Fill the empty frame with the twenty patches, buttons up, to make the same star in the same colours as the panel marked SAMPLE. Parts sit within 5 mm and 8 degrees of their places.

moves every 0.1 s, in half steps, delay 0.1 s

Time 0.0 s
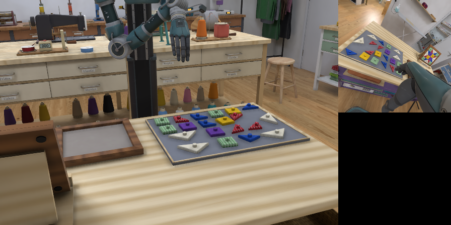C522 R512563564500600499507499400096t515488623i521606624m504606625r487607622l472604602e443561609

hold
B500501503
B501502511
B502504523
R502500501 B503506536
B503509546
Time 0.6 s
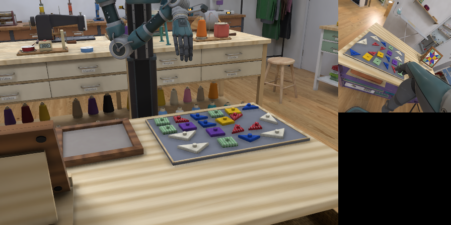C522 R515563566500600499512499401096t515488623i521606624m504606625r487607622l472604602e444561608

B504511555
B504512563
B504513570
B504514575
B505515578
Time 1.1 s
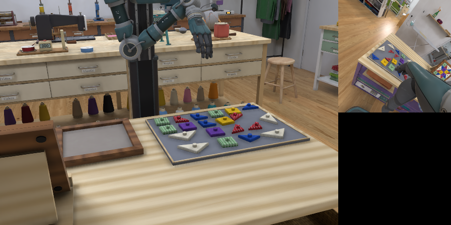C522 R534563578500600499534499406096t515488623i521606624m504606625r487607622l472604602e454561603

B505515580
B505515580
B505515577
B505514573
B504513567
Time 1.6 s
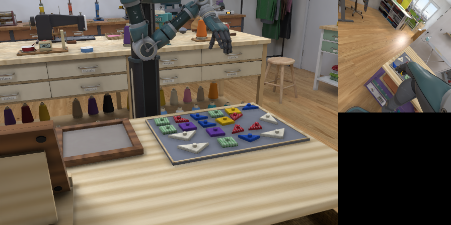C522 R553563599500600499559499419096t515488623i521606624m504606625r487607622l472604602e469561600

B504511560
B504509551
B503507542
R498500499 B502506531
B501504519
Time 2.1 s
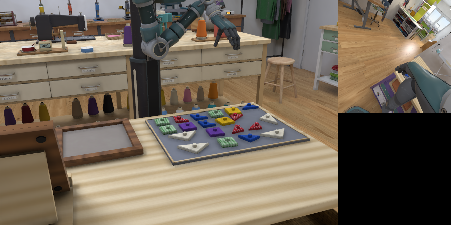C522 R562563615500600499574499433096t515488623i521606624m504606625r487607622l472604602e480561600

B501502508
hold
hold
hold
hold
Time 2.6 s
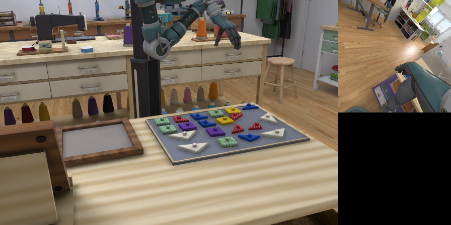C522 R563563618500600499575499434096t515488623i521606624m504606625r487607622l472604602e482561601

hold
Rm500499500
Ri498500500m500485500r500492501l500499501
Ri496500500m500453485r500462496l502480507
Ri495500500m501445465r502437471l505448498
Rm502459453r502447450l507438471
Ri498500500m502483465r502475452l505459452
